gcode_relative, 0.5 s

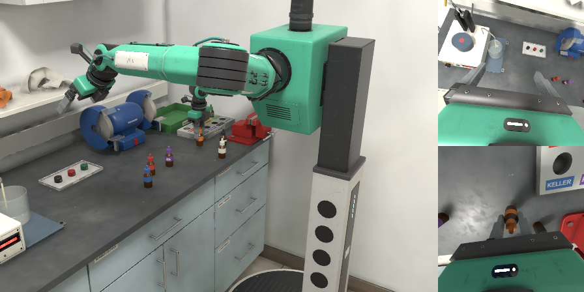R 566 -175 69, 0 0 -100, 1 -100 0, 30. L 473 555 427, 71 -1 -71, -1 -100 1, 110. Base. Camera -518 1399 832, 49 -78 -39, -85 -53 1

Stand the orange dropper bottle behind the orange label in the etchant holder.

T1 G91 G1 X4.4 Y-5.1 Z85.2 A0.0 B0.0 C0.0 S20.5
